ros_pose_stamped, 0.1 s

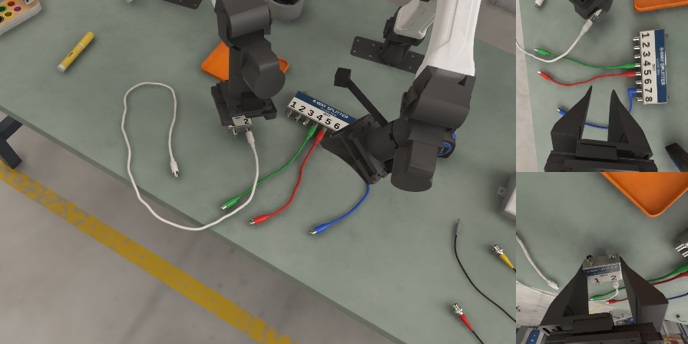R 390 11 887, 22 8 -97, -55 83 -6, 54. L 432 210 960, -4 -48 -88, -88 44 -19, 32. Camera 907 174 1621, -48 -9 -87, -31 95 7
right_pose: {position: {x: 0.3896, y: 0.0109, z: 0.8867}, orientation: {x: -0.289, y: 0.950, z: 0.006, w: 0.117}}
right_gripper: {position: 0.0543}
left_pose: {position: {x: 0.4315, y: 0.2103, z: 0.9596}, orientation: {x: 0.490, y: -0.836, z: 0.201, w: 0.144}}
left_gripper: {position: 0.0320}

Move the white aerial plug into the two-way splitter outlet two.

right_pose: {position: {x: 0.3867, y: 0.0163, z: 0.8713}, orientation: {x: -0.282, y: 0.953, z: 0.020, w: 0.109}}
right_gripper: {position: 0.0443}
left_pose: {position: {x: 0.4315, y: 0.2103, z: 0.9597}, orientation: {x: 0.489, y: -0.836, z: 0.201, w: 0.144}}
